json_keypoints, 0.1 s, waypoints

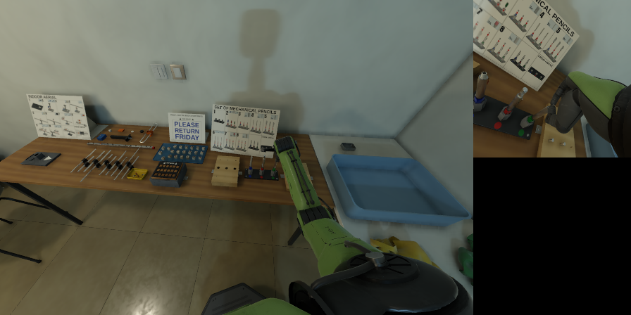R 620 -398 146, 3 -11 -99, 85 -51 9, 0, tips 18 36 106, 19 53 108, 7 44 66, -10 42 58. Base. Head -17 45. Camera 128 -24 737, 67 -20 -71, -29 -96 0
{"arm": {"points": [616.3, -384.3, 265.5, 611.7, -392.5, 145.5, 628.8, -402.7, 147.2], "thumb": [18.1, 36.5, 106.4], "index": [18.9, 53.4, 107.9], "middle": [6.9, 44.1, 65.6], "ring": [-9.9, 42.2, 57.7]}, "base": [0.0, 0.0, 0.000], "head": [-0.293, 0.791]}

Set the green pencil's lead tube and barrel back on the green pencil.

{"arm": {"points": [615.0, -384.6, 260.1, 611.4, -393.2, 140.0, 628.6, -403.3, 141.9], "thumb": [18.2, 39.5, 104.9], "index": [19.4, 49.6, 105.8], "middle": [6.9, 44.1, 65.5], "ring": [-9.9, 42.2, 58.5]}, "base": [0.0, 0.0, -0.001], "head": [-0.288, 0.796]}
